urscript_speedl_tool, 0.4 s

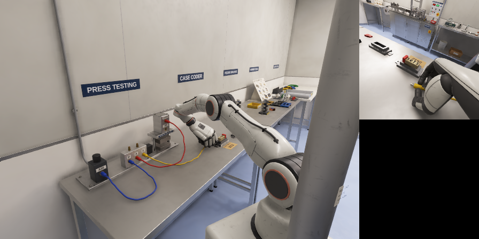R 178 531 1120, 18 94 30, 86 0 -52, 2, tips 25 49 155, 26 83 157, 9 61 105, -14 57 94, -31 56 84. Base. Camera 529, 0 30 95, 100 1 0

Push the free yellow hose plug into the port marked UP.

speedl(in_tool([0.000, 0.000, 0.000, 0.00, 0.00, 0.00]), a=5)
rq_move(255)
set_thumb([0.008, 0.058, -0.035])
set_index([0.012, -0.057, -0.039])
set_middle([0.001, -0.002, -0.019])
set_ring([0.000, 0.001, -0.014])
set_little([0.003, 0.003, -0.013])
set_base([0.000, 0.000, 0.000])
